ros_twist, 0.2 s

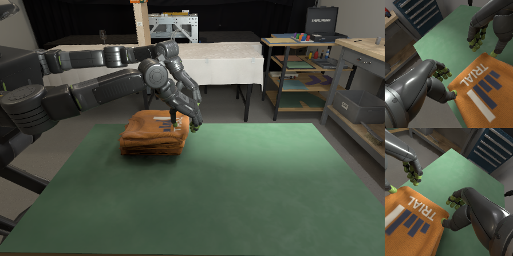R 721 -84 123, -15 20 -97, 98 17 -12, 41, tips 15 19 125, 21 75 126, 4 75 126, -12 76 122, -28 77 110. L 711 58 122, -16 -18 -97, -96 25 11, 41, tips 15 -19 124, 21 -75 125, 4 -75 125, -13 -75 121, -28 -77 109. Base. Camera 799 -762 510, -6 86 -51, 100 6 -2

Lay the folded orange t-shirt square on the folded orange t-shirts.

right_twist: {linear: {x: -0.021, y: -0.004, z: 0.059}, angular: {x: 0.00, y: -0.17, z: 0.00}}
right_gripper: {position: 0.041}
right_thumb: {thumb_x: 0.000, thumb_y: 0.000, thumb_z: 0.000}
right_index: {index_x: 0.000, index_y: 0.000, index_z: 0.000}
right_middle: {middle_x: 0.000, middle_y: 0.000, middle_z: 0.000}
right_ring: {ring_x: 0.000, ring_y: 0.000, ring_z: 0.000}
right_little: {little_x: 0.000, little_y: 0.000, little_z: 0.000}
left_twist: {linear: {x: -0.022, y: -0.002, z: 0.058}, angular: {x: 0.01, y: -0.17, z: 0.00}}
left_gripper: {position: 0.042}
left_thumb: {thumb_x: 0.000, thumb_y: 0.005, thumb_z: 0.000}
left_index: {index_x: 0.000, index_y: 0.000, index_z: 0.000}
left_middle: {middle_x: 0.000, middle_y: 0.000, middle_z: 0.000}
left_ring: {ring_x: 0.000, ring_y: 0.000, ring_z: 0.000}
left_little: {little_x: 0.000, little_y: 0.000, little_z: 0.000}
cmd_vel: {linear: {x: 0.000, y: 0.000}, angular: {z: 0.00}}
